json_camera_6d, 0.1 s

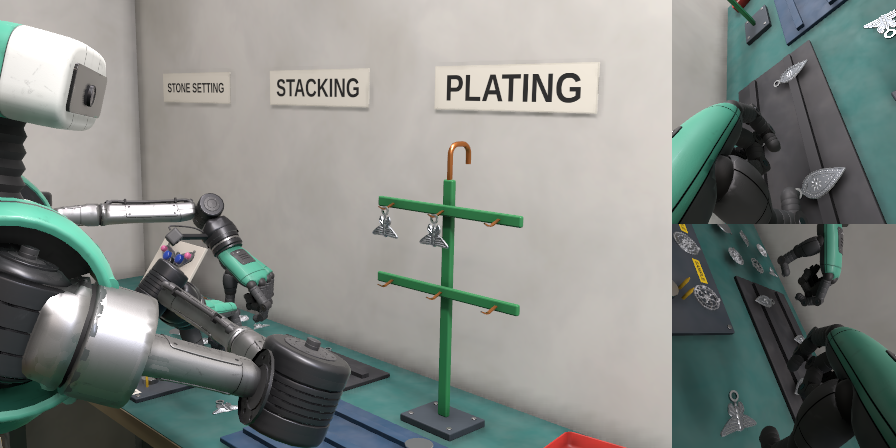R -185 217 1250, 28 88 38, 13 -43 90, 38, tips 15 10 116, 15 82 115, 7 44 74, -10 40 66, -21 39 60. L -164 181 1486, 4 98 21, -77 -10 63, 23, tips 17 -21 106, 17 -73 107, 6 -44 74, -10 -40 66, -21 -39 60. Base. Camera 497, 0 -99 -17
{"right": {"position": [-0.185, 0.217, 1.250], "rotation": [-0.952, 0.197, 0.233, 0.131, -0.426, 0.895], "gripper": 0.038, "thumb": [0.015, 0.010, 0.116], "index": [0.015, 0.082, 0.115], "middle": [0.007, 0.044, 0.074], "ring": [-0.010, 0.040, 0.066], "little": [-0.021, 0.039, 0.060]}, "left": {"position": [-0.164, 0.181, 1.486], "rotation": [-0.639, 0.186, -0.746, -0.768, -0.100, 0.632], "gripper": 0.023, "thumb": [0.017, -0.021, 0.106], "index": [0.017, -0.073, 0.107], "middle": [0.006, -0.044, 0.074], "ring": [-0.010, -0.040, 0.066], "little": [-0.021, -0.039, 0.060]}, "base": [0.000, 0.000, 0.000]}

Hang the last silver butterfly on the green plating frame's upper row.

{"right": {"position": [-0.183, 0.222, 1.254], "rotation": [-0.976, 0.197, 0.087, 0.012, -0.353, 0.935], "gripper": 0.033, "thumb": [0.015, 0.014, 0.114], "index": [0.015, 0.080, 0.116], "middle": [0.007, 0.043, 0.074], "ring": [-0.010, 0.040, 0.065], "little": [-0.021, 0.039, 0.060]}, "left": {"position": [-0.164, 0.180, 1.486], "rotation": [-0.639, 0.186, -0.746, -0.768, -0.101, 0.633], "gripper": 0.023, "thumb": [0.017, -0.021, 0.106], "index": [0.017, -0.074, 0.107], "middle": [0.006, -0.044, 0.074], "ring": [-0.010, -0.040, 0.066], "little": [-0.020, -0.039, 0.060]}, "base": [0.000, 0.000, 0.000]}
